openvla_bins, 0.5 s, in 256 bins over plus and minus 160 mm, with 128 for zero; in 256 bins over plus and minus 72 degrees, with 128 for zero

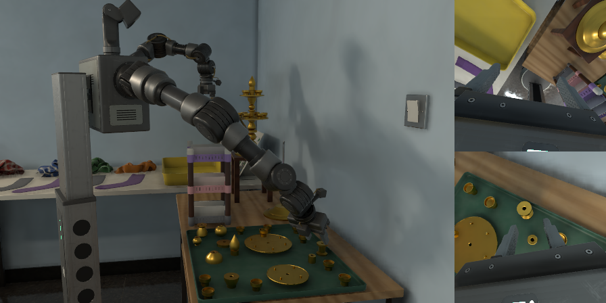R 280 269 1216, 41 68 61, 76 10 -64, 49. L -106 -223 2016, 0 99 16, 51 14 -85, 110. Base. Camera 545, 0 -99 -16

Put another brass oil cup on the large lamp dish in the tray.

143 142 91 129 160 134 113 128 128 128 128 128 128 255 128 128 128
